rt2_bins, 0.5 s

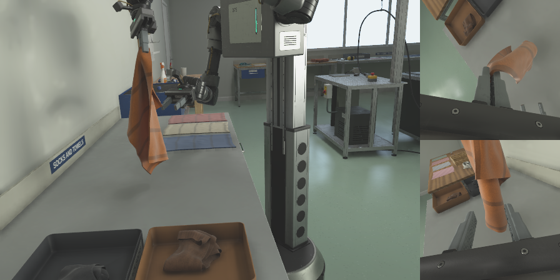R 541 47 1093, 79 56 -26, 58 -82 0, 45. L 658 133 1306, 21 49 -85, 4 -87 -49, 3. Base. Camera 1126 1220 1321, -52 -81 -27, -83 55 -5

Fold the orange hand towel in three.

0 128 128 128 128 128 128 151 128 128 128 128 128 128 254 128 128 128
